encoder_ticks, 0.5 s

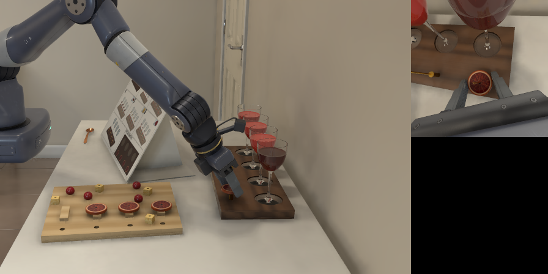R joints 31 68 57 38 42 100, 664 -257 876, 46 20 -86, 40 -92 0, 49. Torso joints 570. Base. Camera 500 -1331 1348, 9 95 -31, 100 -8 3
2402,2823,2698,2476,2529,3184,49,570,0,0,2048

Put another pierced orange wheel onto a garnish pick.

2436,2754,2776,2488,2558,3109,58,570,0,0,2048
